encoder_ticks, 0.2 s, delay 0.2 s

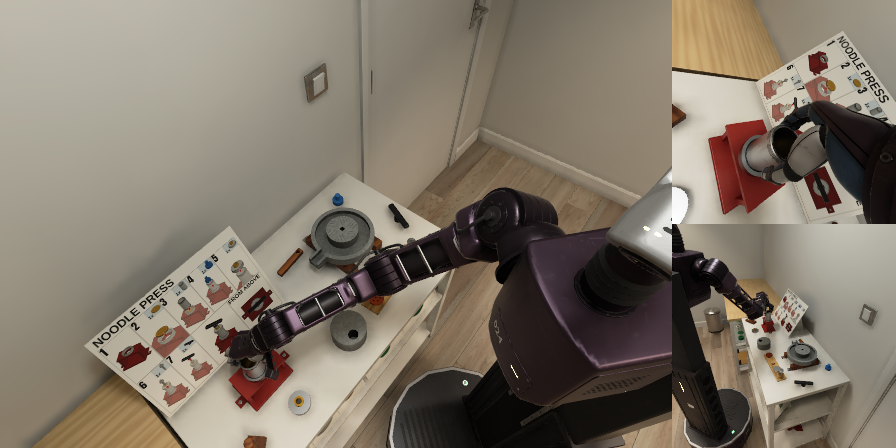R joints 31 18 -30 73 7 -63 38, 591 -172 148, 0 0 -100, 98 -21 0, 57, tips 12 4 104, 20 74 105, 6 74 105, -8 33 53, -18 33 48. Torso joints 849. Base. Camera 371 169 1097, -4 -59 -80, -99 15 -7
2401,2252,1709,2874,2129,1330,2480,57,12,4,104,20,74,105,6,74,105,-8,33,53,-18,33,48,849,0,0,2048

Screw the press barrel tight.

2507,2353,1602,2711,2752,1468,1673,47,12,10,104,20,69,105,6,69,105,-8,34,55,-18,33,50,849,0,0,2048
